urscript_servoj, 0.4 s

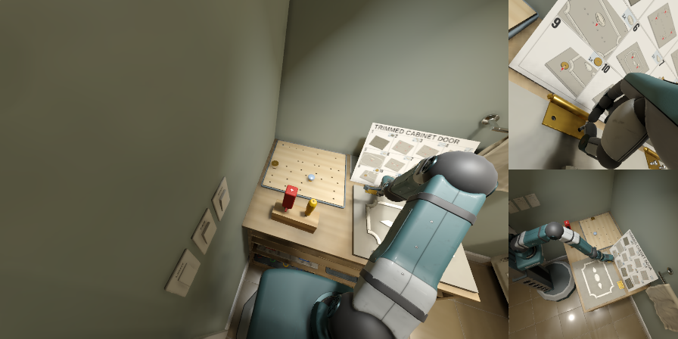R joints 23 54 98 -19 -6, 652 -244 38, 13 -12 -98, 93 -32 16, 0, tips 18 35 106, 19 54 109, 7 45 66. Torso joints 671. Base. Camera 13 194 816, 60 18 -78, 28 -96 0
servoj([0.4097, 0.9464, 1.7122, -0.3303, -0.1020])
rq_move(255)
set_thumb([0.018, 0.035, 0.106])
set_index([0.019, 0.054, 0.109])
set_middle([0.007, 0.045, 0.066])
set_torso([0.671])
set_base([0.000, 0.000, 0.0000])

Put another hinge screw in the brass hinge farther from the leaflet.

servoj([0.4098, 0.9525, 1.7110, -0.3367, -0.1044])
rq_move(254)
set_thumb([0.018, 0.038, 0.105])
set_index([0.020, 0.051, 0.107])
set_middle([0.007, 0.045, 0.065])
set_base([0.000, 0.000, 0.0001])
